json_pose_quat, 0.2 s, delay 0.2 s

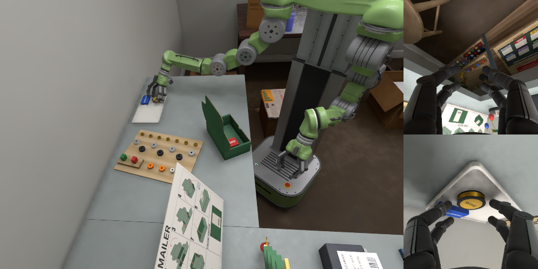R 499 -702 33, 64 -2 -77, 4 100 1, 69, tips 18 -42 146, 18 43 147, -18 43 147, -18 -43 146. L 431 174 42, 41 -1 -91, 2 100 0, 40, tips 19 28 146, 18 -28 146, -18 -28 147, -18 28 147. Base. Camera 1004 336 852, -43 -53 -73, -71 69 -8
{"right": {"position": [0.499, -0.702, 0.033], "rotation": [0.340, 0.020, 0.940, -0.004], "gripper": 0.069, "thumb": [0.018, -0.042, 0.146], "index": [0.018, 0.043, 0.147], "middle": [-0.018, 0.043, 0.147], "ring": [-0.018, -0.043, 0.146]}, "left": {"position": [0.431, 0.174, 0.042], "rotation": [0.208, 0.010, 0.978, -0.001], "gripper": 0.040, "thumb": [0.019, 0.028, 0.146], "index": [0.018, -0.028, 0.146], "middle": [-0.018, -0.028, 0.147], "ring": [-0.018, 0.028, 0.147]}, "base": [0.000, 0.000, 0.000]}

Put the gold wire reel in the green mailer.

{"right": {"position": [0.499, -0.702, 0.026], "rotation": [0.341, 0.021, 0.940, -0.006], "gripper": 0.067, "thumb": [0.018, -0.040, 0.146], "index": [0.018, 0.041, 0.146], "middle": [-0.018, 0.041, 0.147], "ring": [-0.018, -0.041, 0.146]}, "left": {"position": [0.431, 0.175, 0.042]}}
